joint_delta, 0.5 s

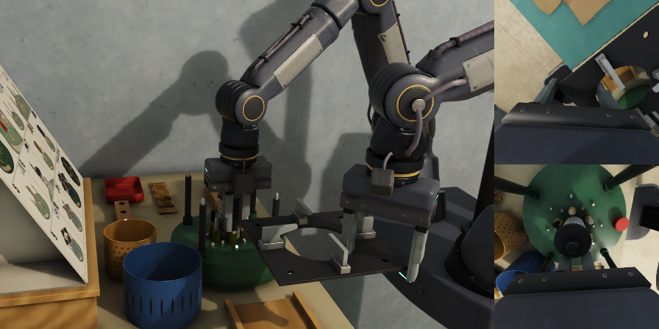R joints -43 44 -31 95 2 52 107, 468 -58 95, 0 0 -100, -100 -1 0, 16. L joints -24 4 -23 115 -20 64 57, 357 253 181, -1 0 -100, 72 -69 0, 75. Torso joints 474. Base. Camera 720 825 546, -27 -90 -35, -96 27 5

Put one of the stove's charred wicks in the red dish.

R501501500498500502499484 L501496500501502498497490 B500500500
